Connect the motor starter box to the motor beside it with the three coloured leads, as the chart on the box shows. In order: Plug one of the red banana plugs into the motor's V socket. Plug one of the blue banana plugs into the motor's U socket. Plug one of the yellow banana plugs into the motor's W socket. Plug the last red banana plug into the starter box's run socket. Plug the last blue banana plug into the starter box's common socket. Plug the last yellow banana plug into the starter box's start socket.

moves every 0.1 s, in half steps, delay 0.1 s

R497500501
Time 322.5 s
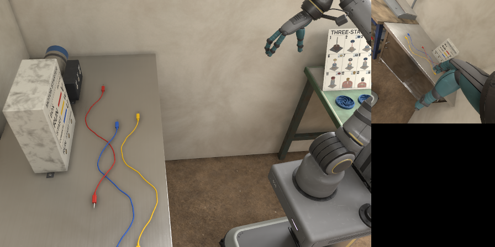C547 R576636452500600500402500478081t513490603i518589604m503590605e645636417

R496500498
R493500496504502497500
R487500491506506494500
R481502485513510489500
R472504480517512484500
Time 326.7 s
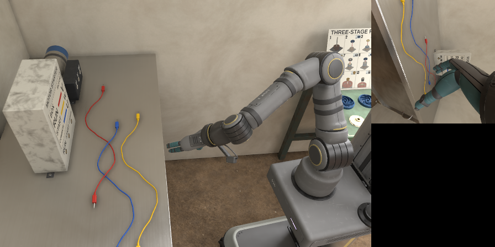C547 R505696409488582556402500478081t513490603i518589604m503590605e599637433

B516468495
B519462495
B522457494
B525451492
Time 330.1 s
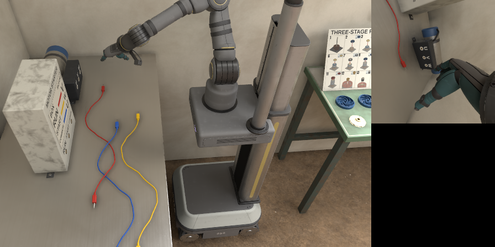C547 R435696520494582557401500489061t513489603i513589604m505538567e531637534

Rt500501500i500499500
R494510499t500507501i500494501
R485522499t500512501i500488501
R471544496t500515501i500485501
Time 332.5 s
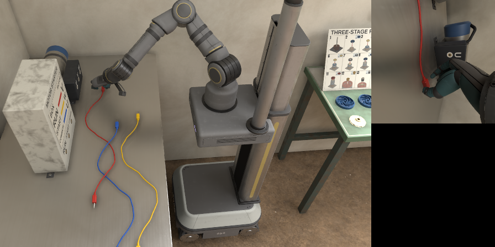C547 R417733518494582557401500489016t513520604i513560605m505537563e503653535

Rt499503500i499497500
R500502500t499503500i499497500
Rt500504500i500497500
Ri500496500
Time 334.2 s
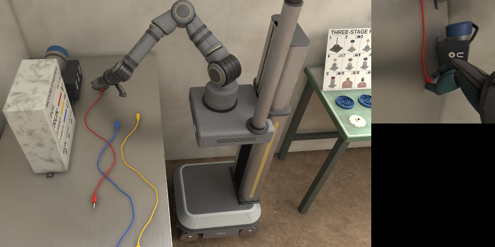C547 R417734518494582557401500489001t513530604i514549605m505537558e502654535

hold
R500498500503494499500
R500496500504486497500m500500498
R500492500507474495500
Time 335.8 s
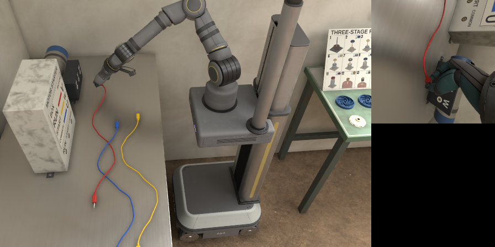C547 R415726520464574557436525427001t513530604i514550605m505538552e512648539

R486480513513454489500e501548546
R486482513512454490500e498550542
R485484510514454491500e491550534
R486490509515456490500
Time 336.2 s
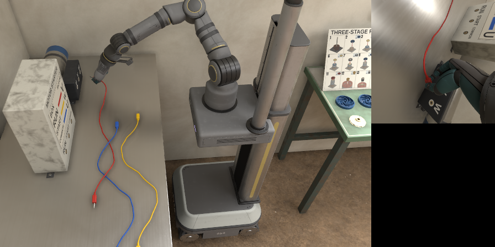C547 R412722522454572551460534415001t513530604i514550605m505538552e513656547

R486496506515456490500
R486502504513456489500
R486506501513456489500t504521491
R484508500512458490500
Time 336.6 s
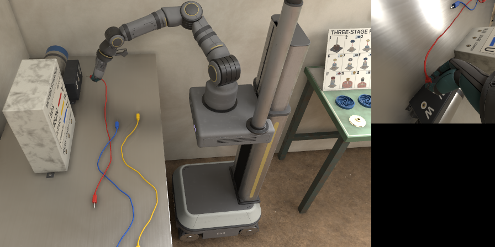C547 R410721523446572543486543411001t513530604i514550605m505538552e510664550

R482508500511462492500
R485506499507474495500
R487502500505484496500
R491500500
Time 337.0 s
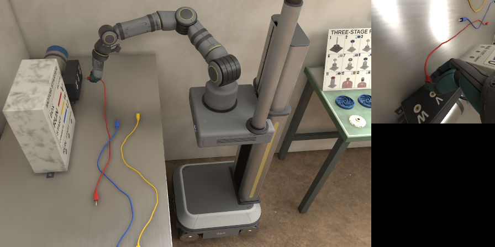C547 R407723523440572534510549413001t514530604i514550605m505538552e505669549

hold
hold
hold
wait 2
R494500499500500504500
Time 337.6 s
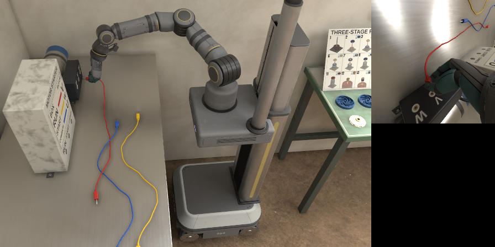C547 R406723523440573533513550414001t514530604i514550605m505538552e503670548

R488500498500500509500
R486500497
R488500498500500504500
R488500498
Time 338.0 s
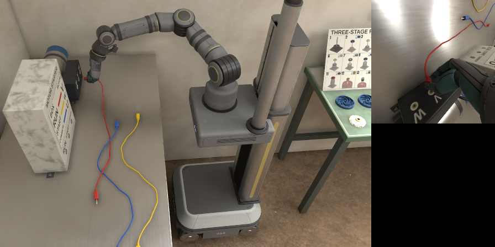C547 R404723522437571533511550414001t514530604i514550605m505538552e503670549

R488500498
R491498500
hold
hold
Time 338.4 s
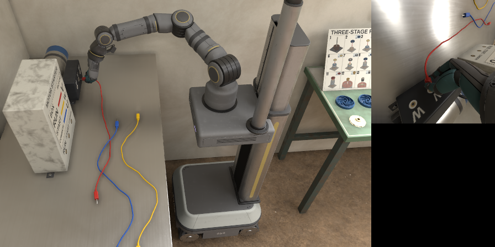C547 R402723522437570533511550414001t514530604i514550605m505538552e502671548

hold
R491500500t504525488i504473486
R485500499t505533481i506467478
R478500499t505534480i507466477
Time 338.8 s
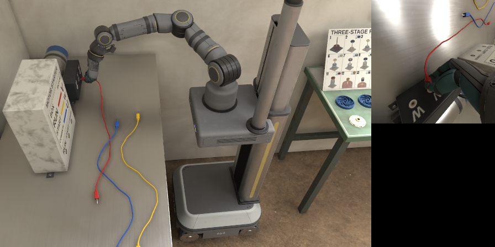C547 R401723522437570533511550414001t515530604i514549605m505538552e501671547

R474498502t505535480i508465477
R472500506
R474498506
R476500507t503534480
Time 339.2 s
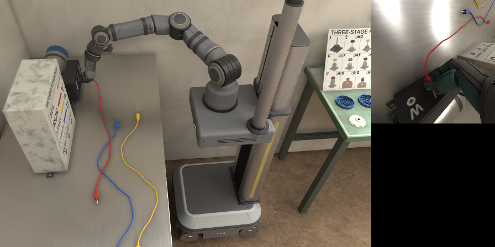C547 R399723522437571533511550414000t517531604i513549605m505538552e499672545

R478500507t501535479i508466478
hold
hold
hold
R498500504
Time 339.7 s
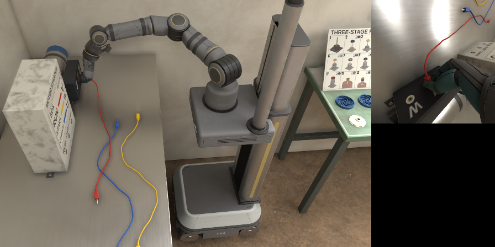C547 R397722522437571533512550414000t519531604i513550605m505538552e497673544

R508502502e511500513
R508502502
hold
hold
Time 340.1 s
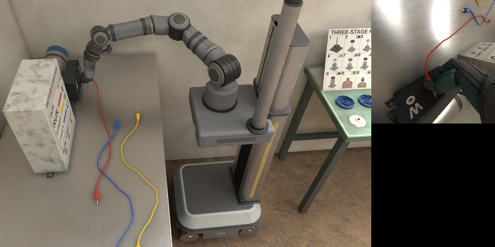C547 R398723522437570533511550414000t517531604i513549605m505538552e498673545

hold
R504498500t501520492i504481492
R507496499t501500500i500499500
R510492498t500499500i500501500
R514488496t500499500i500501500
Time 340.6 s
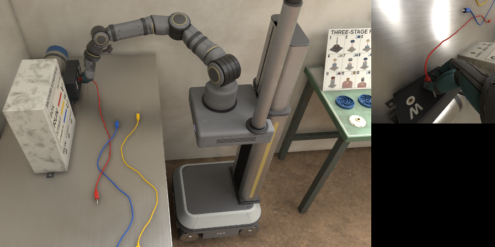C547 R398722522437570533511550414003t516529605i513551606m505538552e499673546

R514488494497506501500t500499499i500501499
R514488494496512503500t500498499i500502499
R520486492493522505500t499490500i500508500m500499504
R528482486492530507500t498486500i500514500m500499503
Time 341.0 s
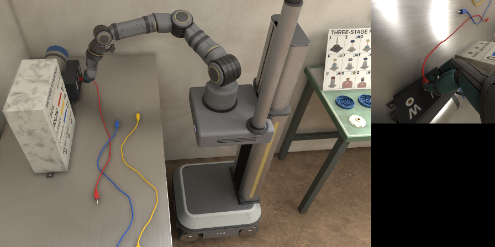C547 R401720521438570535506549413006t516527604i513553605m505538552e501671547

R539476473489538508500t498486500i500512500m500499506
R548474462486540509500t498491500i500507500m500499506
R550476452486542509500m500500505
R548480444486542509500m500500504e538426468
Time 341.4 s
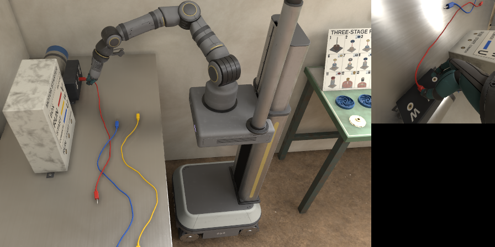C547 R408716516443569544483543411026t514513604i513566605m505536559e508661547

R545488436486542509500t499500500e528426452
R539494430486542509500e519428438
R536498428486544509500e514430423
R533498425485544510500e510438417
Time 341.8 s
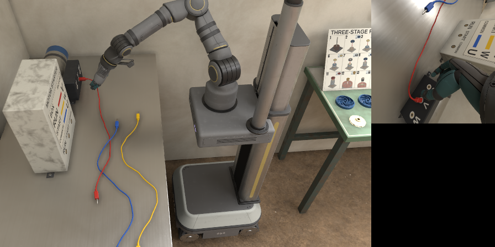C547 R416714505452570552458534416027t513512604i513566605m505536562e513648539

R533498425485544510500
R535500426485544510500
R536502428486544509500
R538506429485544510500
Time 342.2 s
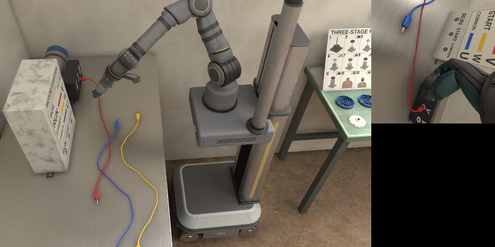C547 R423714492462572558435524428027t513512604i513566605m505536562e514638524

R538510432485542510500
R539512430485542510500e477502463
R540514433486542509500
R540514433486544509500
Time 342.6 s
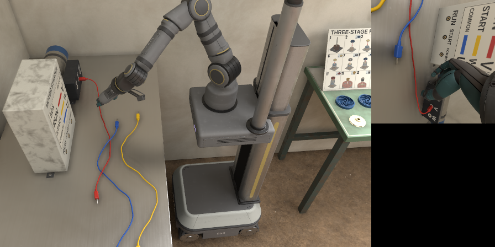C547 R430716479473575561417514446027t513512604i513566605m505536562e512636515

R539514435486544509500
R537516438486544509500
R530520452486540509500
R521524468488538510500
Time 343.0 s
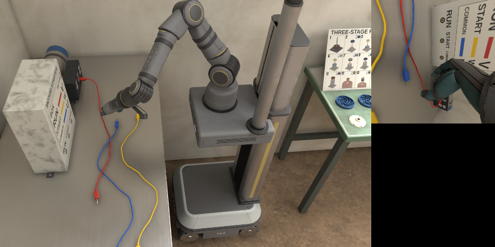C547 R438719467486579560405506470027t513512604i513566605m505536562e506639508

R512524486492530507500
R505520496493522505500
R501512503496512503500
hold
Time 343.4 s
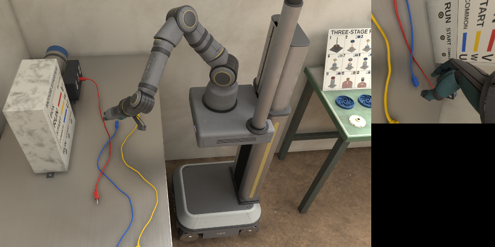C547 R440723464493582557401500487027t513512604i513566605m505536562e501642503

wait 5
R499498502
hold
hold
R498510504500504500500t500505500i500495500
R497522505500506500500e481518501
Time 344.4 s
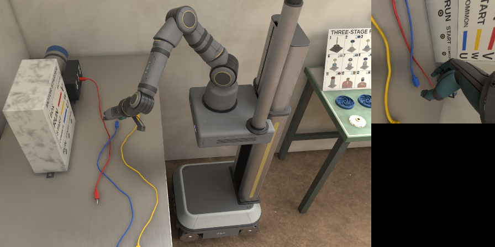C547 R440724465493582557401500488026t513512604i513566605m505536562e500642503

R494536506500506500500t500505500i500495500
R496544507498506499500t500504500i500496500
R497538505t500504500i500496500
R500530504i500496500
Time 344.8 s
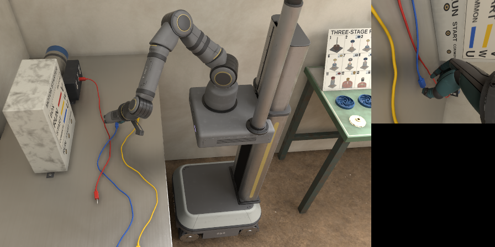C547 R440730466495582557400500492018t513518604i513560605m505536562e497646502

R499516502t500504500i500496500
Rt500504500i500496500
R499504502t500504500i500495500
Rt500504500i500495500
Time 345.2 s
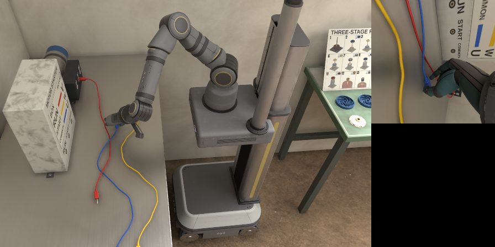C547 R439733466496582557400500492011t513522604i513556605m505536562e495648502

Rt500504500i500495500
Rt499504500i500495500
Rt499504500i500495500
Rt500504500i501495500
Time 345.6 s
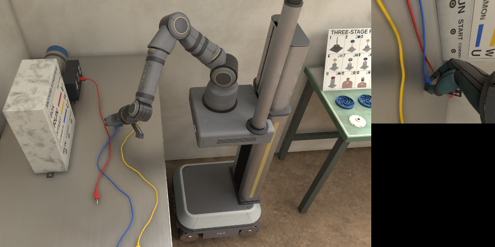C547 R439733466496582557400500492004t513526605i513550606m505536562e495648502

Rt501508498i501492497m500500499
Rt502516494i503483493m500500497
Rt503524489i504477488
Rt503523490i504478489m500500497
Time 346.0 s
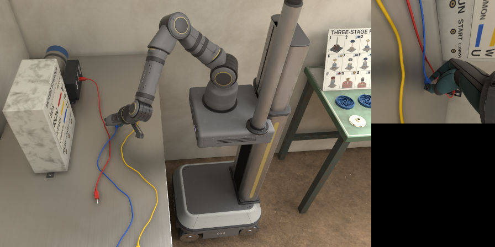C547 R439733466496582557400500492002t513528604i513548605m505536561e495648502

R500496500503494499500t503524490i505477488m500500497
R502492501504488497500
R501484503506478494500m500500497
R499476506508470493500
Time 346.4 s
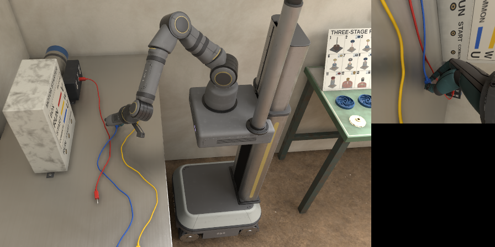C547 R440733466494581558401501488001t513528604i513548605m505537557e495647502

R492468514509464491500
R488462523510460490500m500500498
R482460534511458488500e545468540
R479458539512458490500e547468539
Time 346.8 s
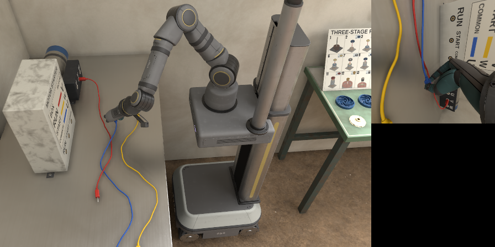C547 R438727468485578560406508466001t513528604i513548605m505537555e501642506

R477460544512458490500m500501498
R475462548512458490500
R471470550510458490500
R469480554510458490500
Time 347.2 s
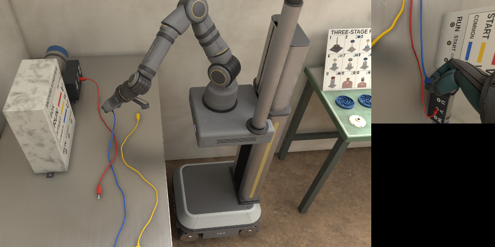C547 R433720476474575561419517444002t513528604i513548605m505538553e510637512

R467488557510458490500
R468492560512458490500e511508547
R468494560512458490500e504518556
R468496560512458490500
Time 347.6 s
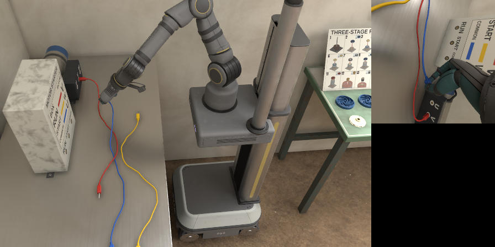C547 R428717486463573557438526426002t513528604i513548605m505538553e514636519

R465496561512458490500
R467498562512458490500
R466500559513456489500
R466504559513456489500
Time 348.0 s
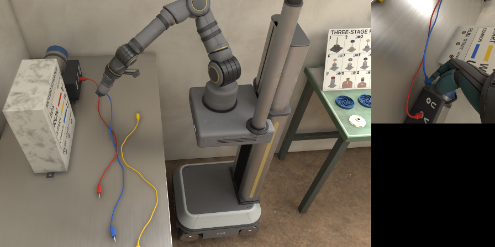C547 R422717497454572552460535415002t513528604i513548605m505538553e514642531

R467510557513456489500
R466516555512458490500
R467518546512458490500
R465520536512458490500
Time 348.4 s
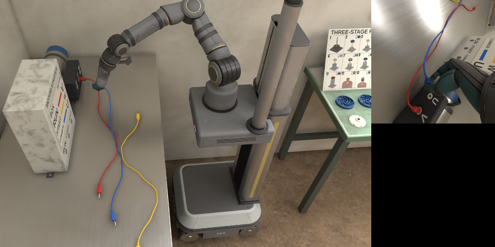C547 R415719507446572544486543411002t513528604i513548605m505538553e510653543

R465518522511462492500
R468516510510468494500
R474510502507478495500
R482506500
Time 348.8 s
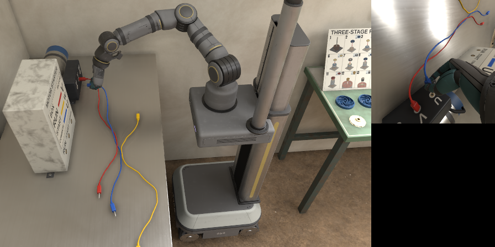C547 R409722510441572535508549413002t513528604i513548605m505538553e505663546

R489502499503494499500
hold
hold
hold
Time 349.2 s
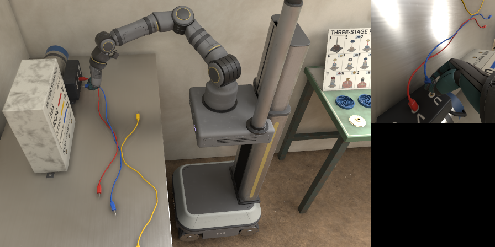C547 R407723510440572534512550415002t513528604i513548605m505538553e502665545

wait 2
Rt504524490i504478489
hold
R496500500
R489500499499500502500
R485500499
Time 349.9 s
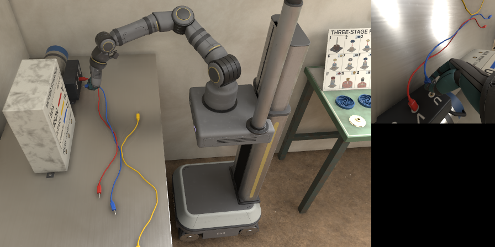C547 R407723510440572534512550415002t513528604i514548605m505538553e502665545

R485500499499500502500
R488500498e490512497
R488500498
hold
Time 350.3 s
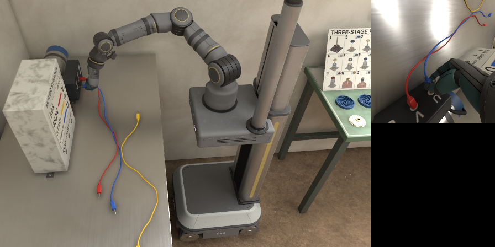C547 R405723510439572534512550414002t513528604i514548605m505538553e500667544

hold
hold
hold
hold
R492500498
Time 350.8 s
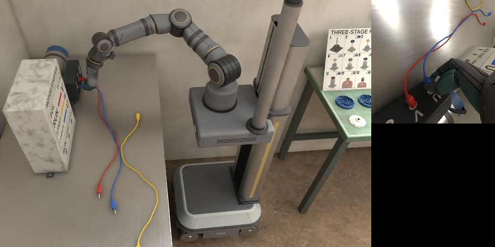C547 R404723510439572534512550414002t513528604i514548605m505538553e499668543

R483500498t506533482i506469481
R478498499t506536479i507466477
R476498503t505537479i507465477
R472498506t504536479
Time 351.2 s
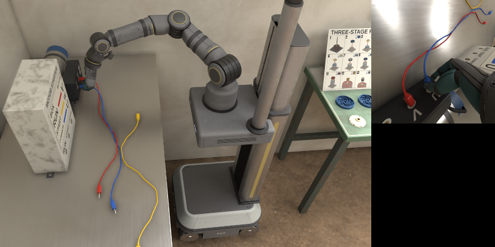C547 R401723509439572534512550414001t515529604i514548605m505538553e498669542

R474498506
R477500506i508464476
hold
hold
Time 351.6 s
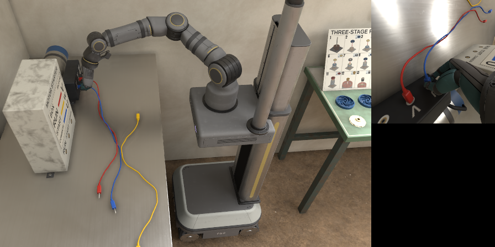C547 R399723509440572533513550414000t516530604i514549606m505538553e495670540

hold
R496500503
R504500500
R504500500
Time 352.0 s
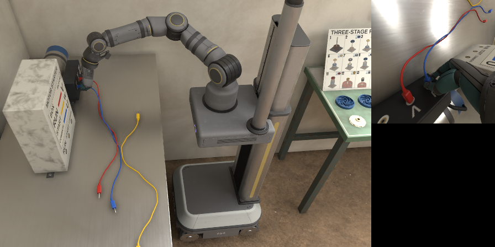C547 R399723509439572533512550414000t516530604i514549606m505538553e495670540

R504500500
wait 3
R503498499t502520492i504479491
R504496497t501500500i500499500
R506492497t500499500i500501500
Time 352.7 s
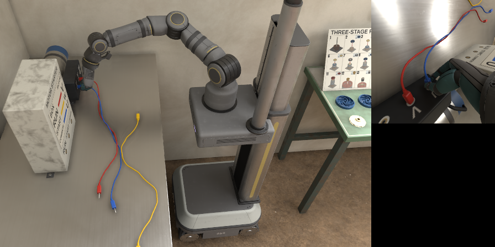C547 R400723509439572534512550414001t514530604i513549606m505538553e496669541

R512488495499502502500t500499500i500501500
R514486494499506502500t500499499i500501499
R514486494496512503500t500499499i499502499
R518486492493522505500t500493500i500508499m500499504
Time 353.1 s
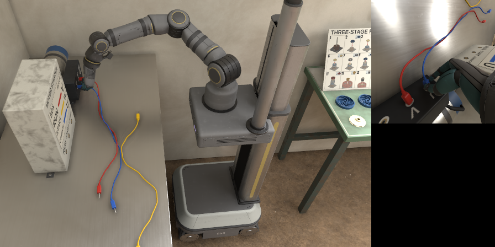C547 R402721508439572534510550414004t514527604i513551606m505538553e498667542

R526482489491532509500t499488501i500513500
R539476482488538510500t499487500i500514500m500499506e539448503
R548472473488542510500t499491500i500509500m500500505e544438494
R555474468488542510500t499495500m500500505
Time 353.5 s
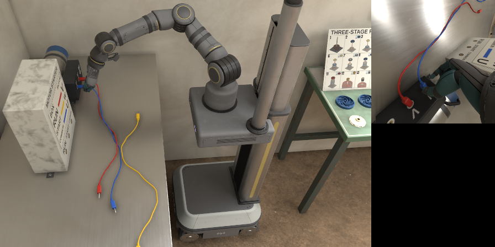C547 R406718506442571541493546411020t514517604i513562605m505536557e503660542

R560480464488544510500
R564488461486544509500
R564494461486544509500m500500501
R564498461485544510500
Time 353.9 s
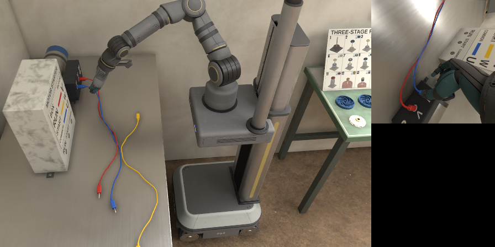C547 R417714500450571550467538414027t513512604i513567605m505536562e512647537

R564500461485544510500
R565500460485544510500
R564502461486544509500e549454413
R564504461486544509500e545466415
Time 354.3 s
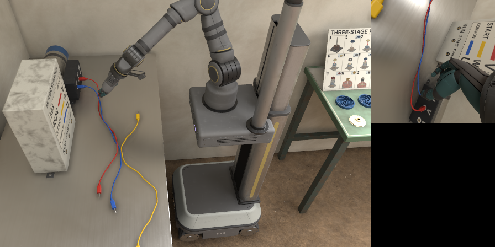C547 R429714493460572557442528423027t513512604i513567605m505536562e521634521

R563508463488546510500e541476422
R561510462487546511500e537484431
R561512462487544511500e528490447
R561514462485544510500e517494464
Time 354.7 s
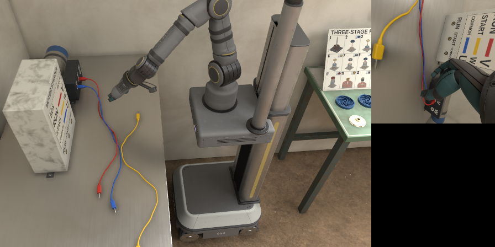C547 R441715487471574561422518441027t513512604i513567605m505536562e529629507

R561514462486544509500
R560516464486544509500
R558516467488544510500
R546520477488542510500
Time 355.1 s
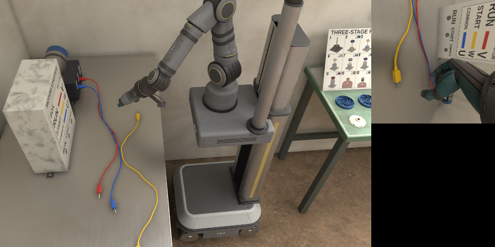C547 R452718480483578561408509463027t513512604i513567605m505536562e530628502

R533524486488540510500
R515526497492532507500
R505520503495522504500
R499512502496512503500
